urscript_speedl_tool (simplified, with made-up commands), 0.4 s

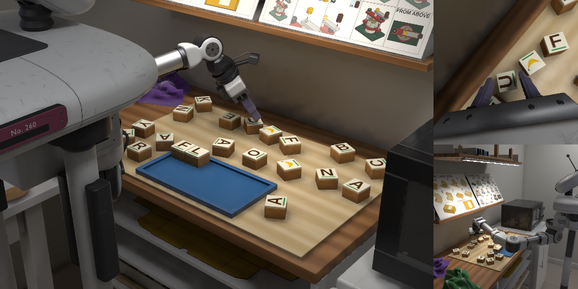R 97 704 1586, 55 83 10, 17 1 -99, 54. Base. Camera 1624, 0 45 89, 100 0 0

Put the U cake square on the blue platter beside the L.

speedl(in_tool([-0.030, 0.001, 0.047, 0.00, 0.00, 0.00]), a=5)
rq_move(129)
set_base([0.000, 0.000, 0.000])
